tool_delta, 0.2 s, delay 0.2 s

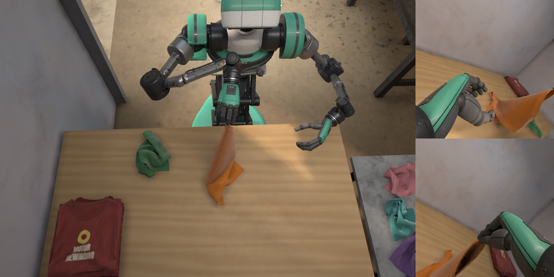R 89 1000 508, -7 84 -53, -9 -54 -84, 0, tips 14 45 125, 23 48 125, 5 51 128, -13 47 121, -28 49 109. L 375 1111 494, -94 35 0, 0 0 100, 47, tips 15 -16 125, 21 -78 126, 4 -78 125, -13 -79 122, -27 -80 110. Base. Camera 2176, 0 92 40, 100 0 0

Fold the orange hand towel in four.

R518512506500500500500t503524490i496487494m500489494r500500500 L501500500500500500499t500500500i500499500m500500500r500500500l500500500 B487486499
